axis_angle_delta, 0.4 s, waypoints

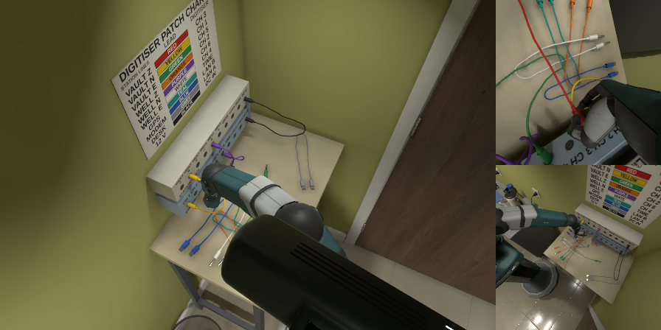R 381 614 975, 68 41 -60, -66 -1 -75, 1, tips 18 34 106, 18 57 108, 6 45 63. Base. Camera -107 192 2004, 49 29 -82, 46 -89 -4

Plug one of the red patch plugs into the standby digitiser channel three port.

position: 0.0 0.6 0.1; rotation: 0.52 0.85 0.09 0.2; gripper: 0.0; thumb: 0.1 1.6 -0.9; index: 0.4 -1.6 -1.1; middle: 0.0 0.0 0.0
base: 0.0 0.0 0.0
